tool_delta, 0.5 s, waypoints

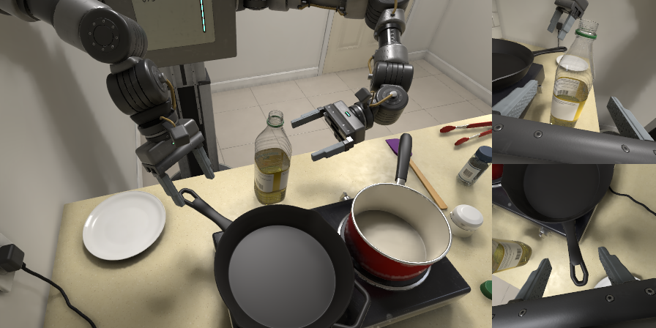R -105 453 365, 34 91 -25, -60 0 -80, 74. L 139 472 524, -93 25 -27, -27 0 96, 110. Camera 656, -1 73 68, 100 1 0

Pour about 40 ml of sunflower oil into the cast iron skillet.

R486498553499500501487 L462501570
